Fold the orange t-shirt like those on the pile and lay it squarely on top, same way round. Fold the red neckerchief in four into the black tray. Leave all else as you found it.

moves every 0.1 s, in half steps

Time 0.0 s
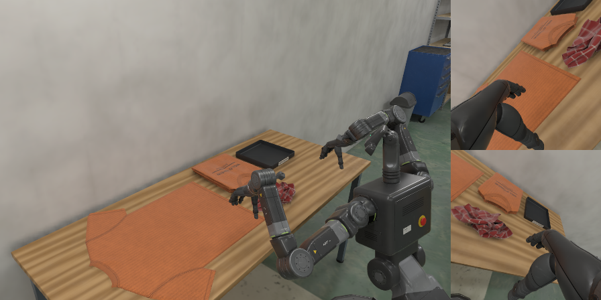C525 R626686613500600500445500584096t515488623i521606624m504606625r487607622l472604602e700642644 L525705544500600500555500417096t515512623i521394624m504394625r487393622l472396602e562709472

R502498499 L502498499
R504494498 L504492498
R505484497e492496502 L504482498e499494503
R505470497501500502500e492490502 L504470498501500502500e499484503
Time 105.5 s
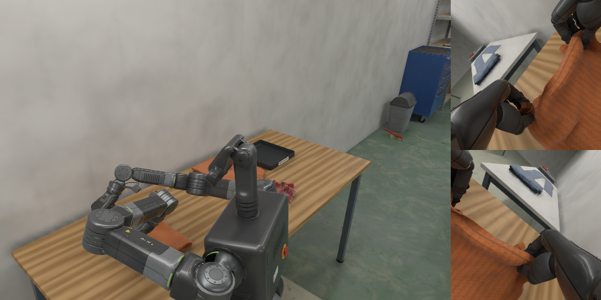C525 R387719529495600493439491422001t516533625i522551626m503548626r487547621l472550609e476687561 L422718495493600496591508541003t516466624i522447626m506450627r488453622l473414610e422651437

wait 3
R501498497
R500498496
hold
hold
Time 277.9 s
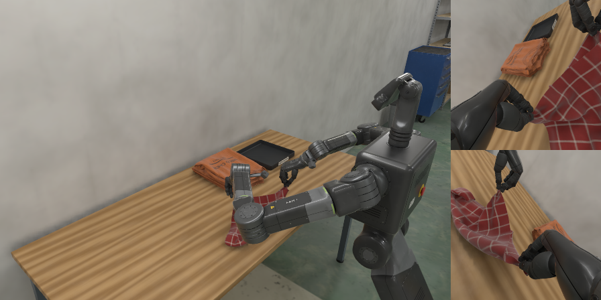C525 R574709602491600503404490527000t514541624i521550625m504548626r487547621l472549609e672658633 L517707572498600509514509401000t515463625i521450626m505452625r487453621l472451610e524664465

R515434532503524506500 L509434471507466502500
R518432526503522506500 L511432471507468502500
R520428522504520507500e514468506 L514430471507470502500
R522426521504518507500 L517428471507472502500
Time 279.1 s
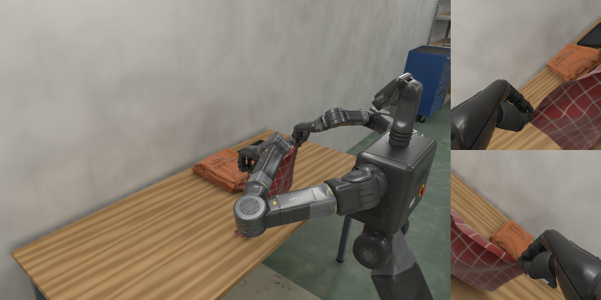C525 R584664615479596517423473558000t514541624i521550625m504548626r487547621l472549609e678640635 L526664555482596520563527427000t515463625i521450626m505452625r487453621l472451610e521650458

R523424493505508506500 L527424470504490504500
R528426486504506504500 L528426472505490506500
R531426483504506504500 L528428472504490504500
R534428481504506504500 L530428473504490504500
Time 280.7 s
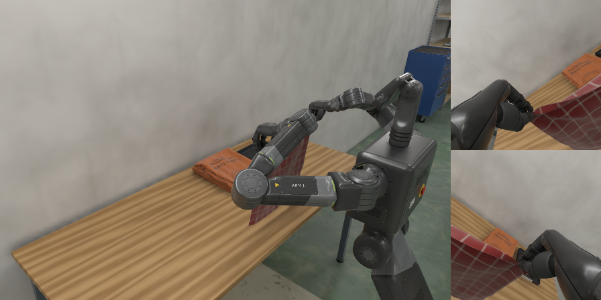C525 R594637609474593524431464563000t514541624i521550625m504548626r487547621l472549609e677626635 L536637545474593524570535438000t515463625i521449626m505452625r487453621l472451610e520632462

hold
hold
hold
hold
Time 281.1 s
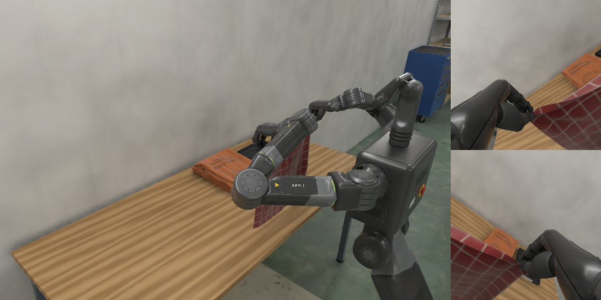C525 R594637609474593524431464563000t514541624i521550625m504548626r487547621l472549609e677626635 L536637545474594524570535438000t515463625i521449626m505452625r487453621l472451610e520632462

hold
hold
hold
hold
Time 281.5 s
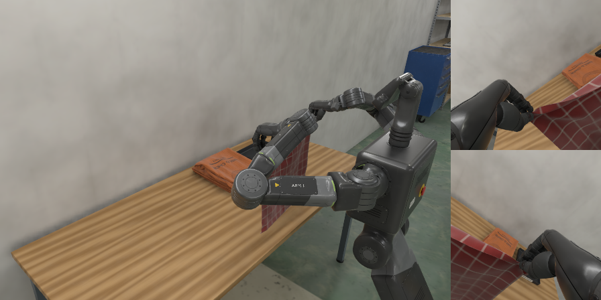C525 R594637609474593524431464563000t514541624i521550625m504548626r487547621l472549609e677626635 L536637545474594524570535438000t515463625i521449626m505452625r487453621l472451610e520632463

hold
hold
hold
hold
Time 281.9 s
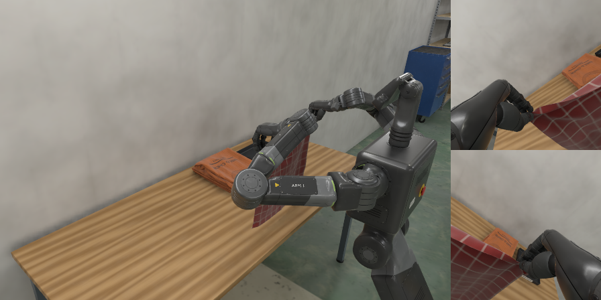C525 R594637609474593524431464563000t514541624i521550625m504548626r487547621l472549609e677626635 L536637545474593524570535438000t515463625i521449626m505452625r487453621l472451610e520632463

hold
hold
hold
hold
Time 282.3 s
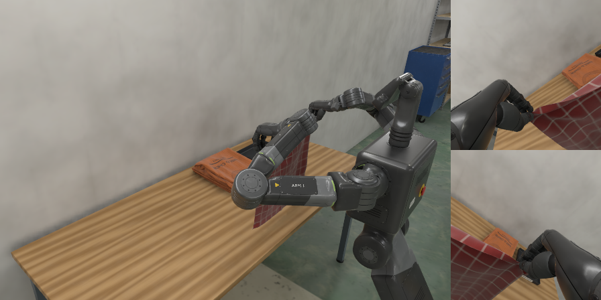C525 R594637609474593524431464563000t514541624i521550625m504548626r487547621l472549609e677626635 L536637545474593524570535438000t515463625i521449626m505452625r487453621l472451610e520632463

hold
hold
hold
hold
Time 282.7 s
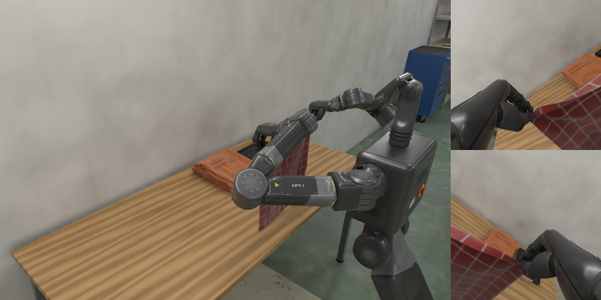C525 R594637609474593524431464563000t514541624i521550625m504548626r487547621l472549609e677626635 L536637545474593524570535438000t515463625i521449626m505452625r487453621l472451610e520632463

hold
hold
hold
hold
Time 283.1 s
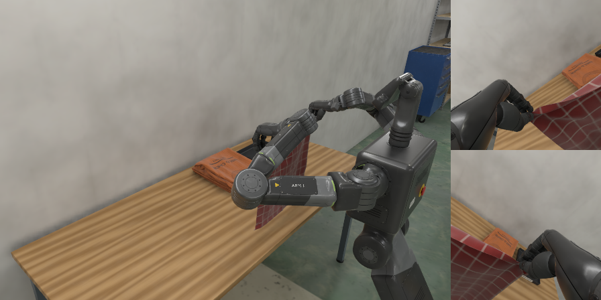C525 R594637609474593524431464563000t514541624i521550625m504548626r487547621l472549609e677626635 L536637545474593524570535438000t515463625i521449626m505452625r487453621l472451610e520632463

hold
hold
hold
B499500500
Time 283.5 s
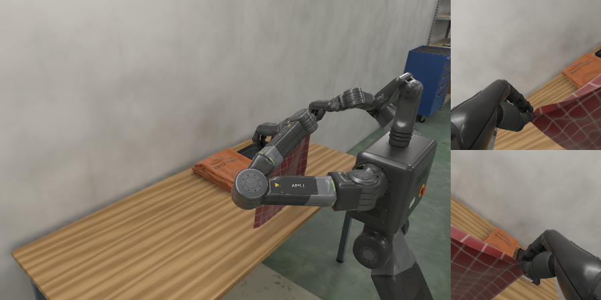C525 R594637609474593524431464563000t514541624i521550625m504548626r487547621l472549609e677626635 L536637545474593524570535438000t515463625i521449626m505452625r487453621l472451610e520632463

B490500500
B476500500
B462500500
B453500500
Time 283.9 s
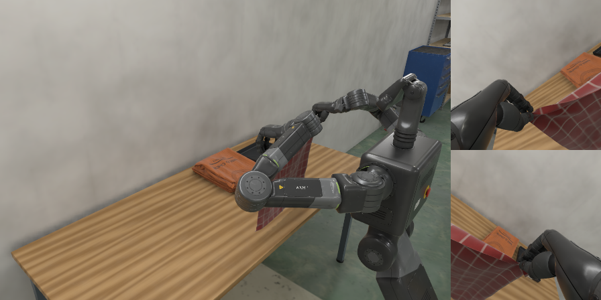C525 R599638605474594524431465563000t514541624i521550625m504548626r487547621l472549609e684626629 L542637540474594523570535437000t515463625i521449626m505452625r487453621l472451610e526631457

B449500501
B453500501
B463500500
B478500500
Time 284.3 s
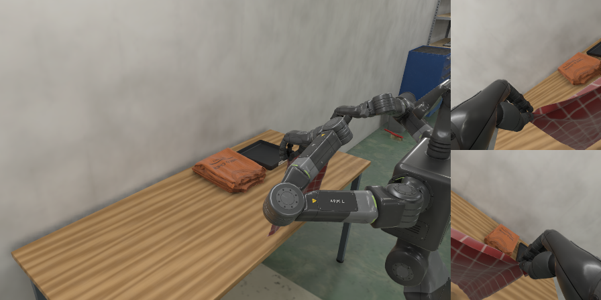C525 R617636589473593525431463562000t514541624i521550625m504548626r487547621l472549609e698626617 L559636525473593524569536438000t515463625i521449626m505452625r487453621l472451610e541632444

hold
hold
L494502505
hold
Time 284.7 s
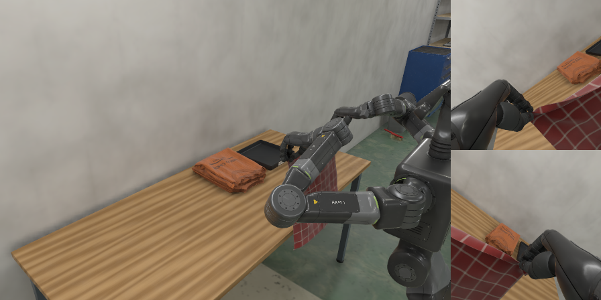C525 R615637590474594524430465563000t514541624i521550625m504548626r487547621l472549609e699626615 L558637526474594523570535438000t515463625i521449626m505452625r487453621l472451610e542632443

hold
hold
hold
hold
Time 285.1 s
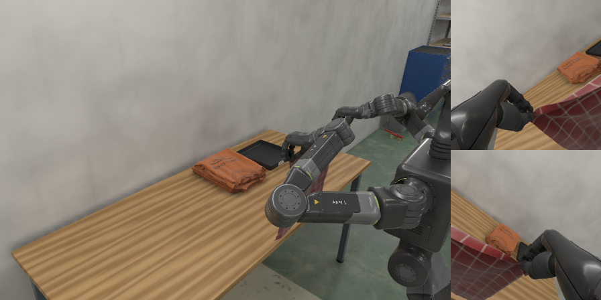C525 R617637589473593524431464562000t514541624i521550625m504548626r487547621l472549609e700626615 L559637525473593524570536438000t515463625i521449626m505452625r487453621l472451610e542632443

hold
hold
R501498499
hold
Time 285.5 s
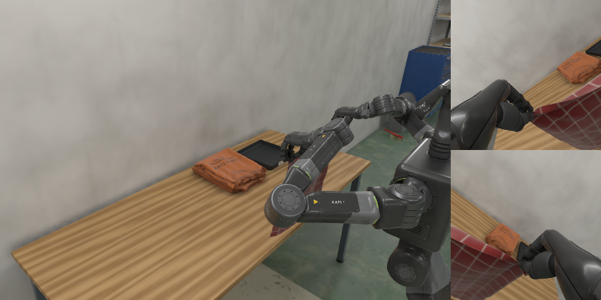C525 R616637590474593524431464563000t514541624i521550625m504548626r487547621l472549609e700626615 L559637525474594524570535438000t515463625i521449626m505452625r487453621l472451610e542632443

hold
R501508499 L500508497
R501520501499500499500 L499520496499500499500
R501536501 L496536496
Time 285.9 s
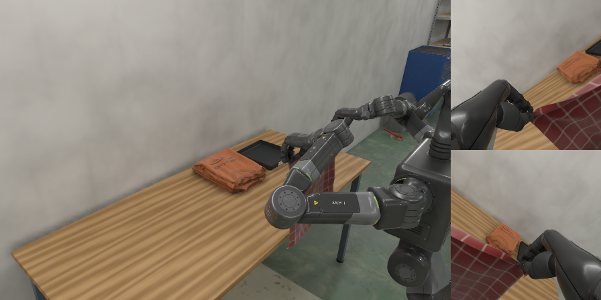C525 R616639590474594524430465563000t514541624i521550625m504548626r487547621l472549609e700627615 L559639525474594523570535438000t515463625i521449626m505452625r487453621l472451610e542633442

R503546503497500497500 L496546496497500497500
R503554503497500497500 L496554496497500497500
R501556504497500497500 L495556497497500497500
R500556503497500497500 L495558497497500497500
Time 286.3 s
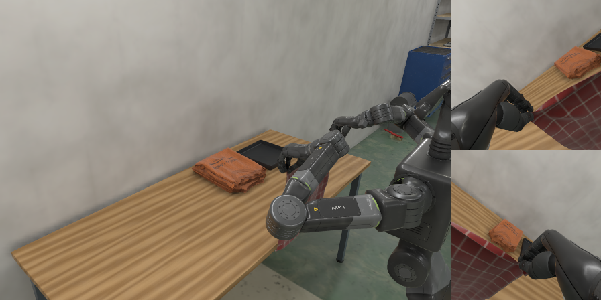C525 R617649590476595522430467563000t514541624i521550625m504548626r487547621l472549609e702633616 L558649524476595522570533437000t515463625i521449626m505452625r487453621l472451610e543639438

R498556504497500497500 L494558500497500497500
R497558505497500497500 L493558501497500497500
R495560507497500497500 L491560505497500497500
R494558511497500497500e511522498 L488558508497500497500
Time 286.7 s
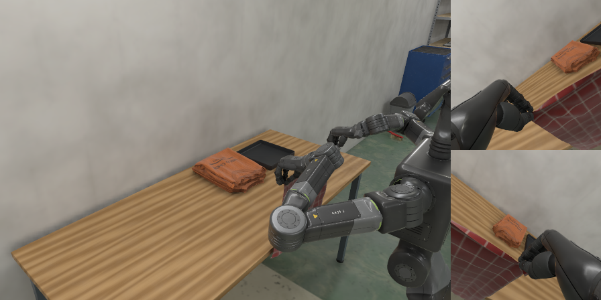C525 R616661591478595520429470564000t514541624i521550625m504548626r487547621l472549609e704639616 L556661525478595520571530436000t515463625i521449626m505452625r487453621l472451610e544645435

R489556515497500497500 L485556511497498497500
R483546518 L481546512e504514496
R479536522 L476536519
R470528530 L467528527500500500500
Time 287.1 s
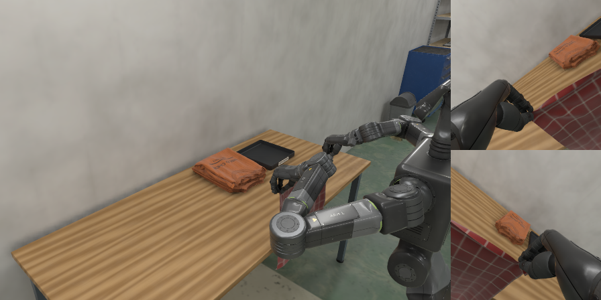C525 R613671594479596518428472564000t514541624i521550626m504548626r487547621l472549609e705643615 L553671528479596519572528436000t515463625i521449626m505452625r487453621l472451610e544649434

R463524536 L461524532
R457522542 L455522537
R455520543 L453520540
R457520542 L453520540
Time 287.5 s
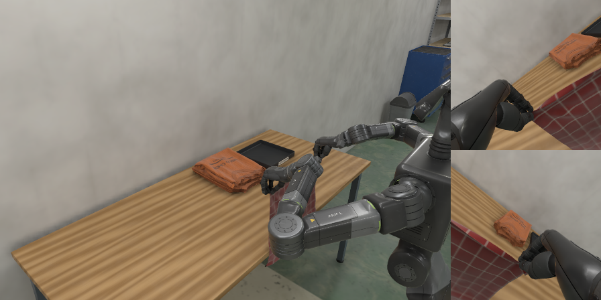C525 R604677602479596518428473564000t514542624i521550626m504548626r487547621l472549609e701646615 L544677535480596518572527436000t515463625i521449626m505452625r487453621l472451610e544652437

R460518539 L455518537
R460518539e479504500 L457518536
R460518539 L458518535
R460518539 L460520536e499504525
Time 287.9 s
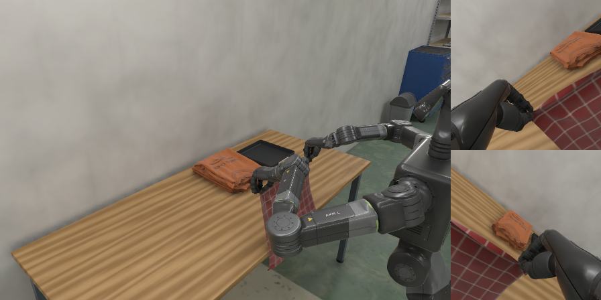C525 R595681610480596518428473564000t514542624i521550626m504548626r487547621l472549609e697648615 L536681543480596518572527436000t515463625i521449626m505452625r487453621l472451610e544654442

R463518536 L458520535
R464522535 L460520533
R464526535 L461526532
R467530532 L466528531
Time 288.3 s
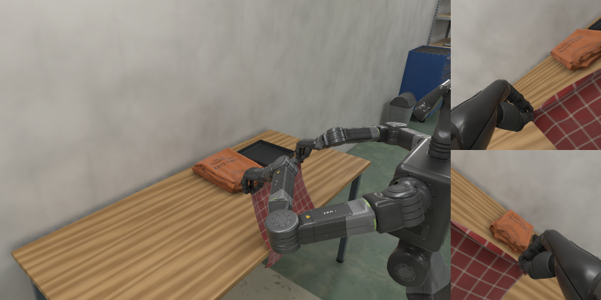C525 R588687617480596518428473564000t514542624i521550626m504548626r487547621l472549609e692650614 L528686550480596518572527436000t515463625i521449626m505452625r487453621l472451610e544656447

R470528530 L469530525
R478524523 L475526520
R485518516 L482518513
R494508508 L490508507
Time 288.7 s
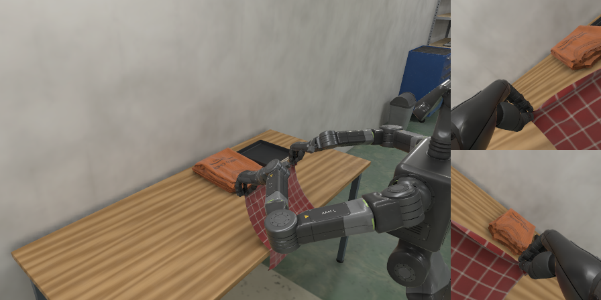C525 R582692621480596518428473564000t514542624i521550626m504548626r487547621l472549609e688653613 L523692555480596518572527436000t515463625i521449626m505452625r487453621l472451610e545659450

hold
R501496501500502500500
hold
hold
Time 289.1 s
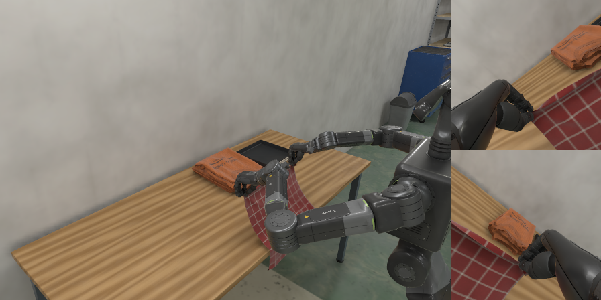C525 R582693622480596518428473564000t514542624i521550626m504548626r487547621l472549609e688653613 L522693555480596519572528436000t515463625i521449626m505452625r487453621l472451610e545659451

hold
hold
hold
hold
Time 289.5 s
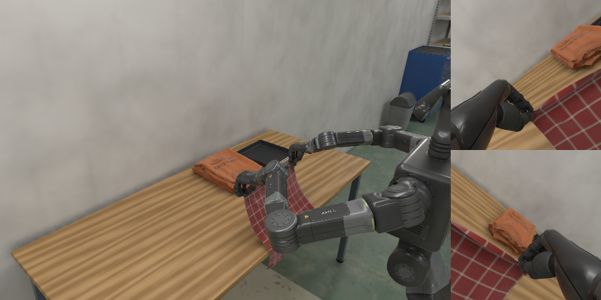C525 R582693622480596518429473564000t514542624i521550626m504548626r487547621l472549609e688653613 L522693555480596519572528436000t515463625i521449626m505452625r487453621l472451610e545659451

hold
hold
hold
hold
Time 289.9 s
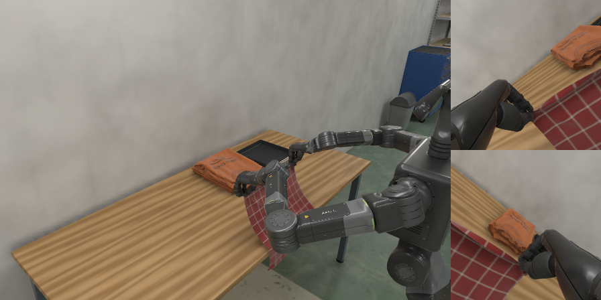C525 R582693622480596518429473564000t514542624i521550626m504548626r487547621l472549609e688653613 L522693555480596519572528436000t515463625i521449626m505452625r487453621l472451610e545659451

hold
hold
hold
hold
